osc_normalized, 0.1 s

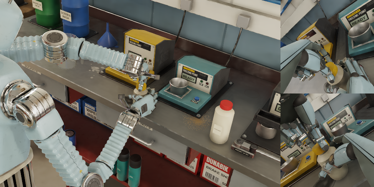R 596 -190 52, 36 88 -29, 93 -38 1, 56, tips 15 56 128, 25 127 127, 7 129 128, -11 131 122, -27 126 106. L 600 -203 106, 0 0 -100, -90 -44 0, 36, tips 16 -63 127, 26 -116 127, 6 -116 127, -10 -65 57, -22 -62 51. Camera -483 -907 950, 69 45 -57, 58 -81 6

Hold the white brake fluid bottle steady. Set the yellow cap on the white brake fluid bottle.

[0.000, 0.000, 0.000, -0.005, -0.005, 0.000, 0.25, 0.000, 0.000, 0.000, 0.000, 0.000, 0.000, 0.000, 0.000, 0.000, 0.000, 0.000, 0.000, 0.000, 0.000, 0.000, 0.000, 0.000, 0.014, 0.000, 0.000, 0.000, 0.61, 0.000, 0.000, 0.000, 0.000, 0.000, 0.000, 0.000, 0.000, 0.000, 0.000, 0.000, 0.000, 0.000, 0.000, 0.000]
